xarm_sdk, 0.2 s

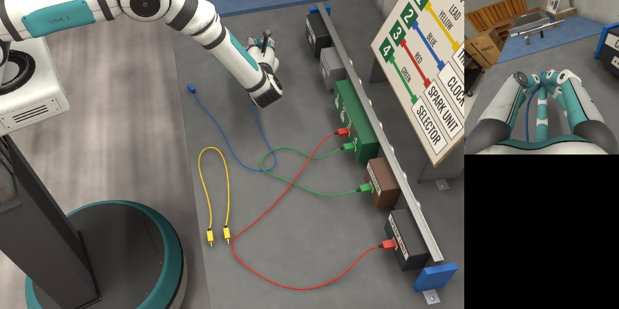R 711 41 87, 36 90 -25, 27 -36 -89, 11, tips 0 -12 147, 13 -4 144, 8 11 147, -7 13 146, -13 -5 146. Base. Camera 231 -938 1016, 21 56 -80, 90 -43 -7
arm.set_servo_cartesian([710.5, 41.0, 86.9, -105.7, -22.0, -15.9])
arm.set_gripper_position(59)
arm.move_thumb(0.0, -12.2, 147.0)
arm.move_index(12.6, -4.0, 144.3)
arm.move_middle(7.6, 11.0, 146.5)
arm.move_ring(-7.3, 12.9, 146.1)
arm.move_little(-13.0, -5.3, 145.5)
base.move(0.0, 0.0, 0.0)

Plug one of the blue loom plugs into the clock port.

arm.set_servo_cartesian([736.2, 39.2, 84.7, -101.9, -16.7, -23.2])
arm.set_gripper_position(0)
arm.move_thumb(0.0, -2.9, 141.8)
arm.move_index(5.2, -2.0, 140.3)
arm.move_middle(1.1, 1.6, 140.1)
arm.move_ring(-1.9, 2.5, 139.7)
arm.move_little(-3.6, -1.4, 140.1)
base.move(-0.1, 0.0, 0.0)
